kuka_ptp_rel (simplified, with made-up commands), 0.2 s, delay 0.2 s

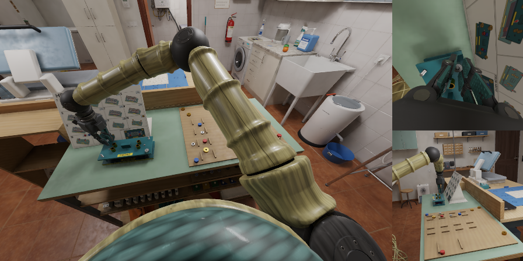R joints 113 -3 64 84 -61 -68 26, 691 268 83, -1 -1 -100, 76 -65 0, 15. Torso joints 607. Base. Head -19 46. Camera 126 -26 597, 66 -23 -71, -33 -94 0

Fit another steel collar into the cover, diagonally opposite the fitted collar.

PTP_REL {A1 -0.08, A2 0.02, A3 -0.01, A4 -0.05, A5 -0.05, A6 0.00, A7 -0.04}
GRIP(8.7)
